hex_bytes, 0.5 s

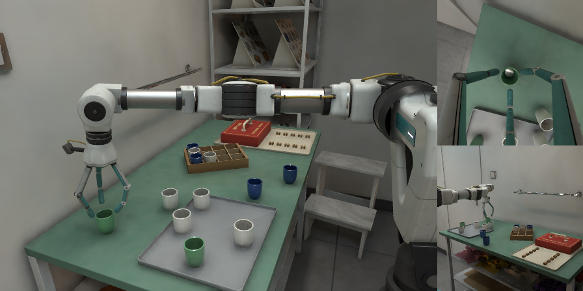R -328 469 736, -13 99 5, 55 3 84, 57, tips 0 -35 200, 30 17 199, -30 17 199. Base. Camera 548, -1 37 93, 100 3 0

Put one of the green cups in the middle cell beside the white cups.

7DE80C8F9800800800BD08008578007B77D98078497D9807800800800
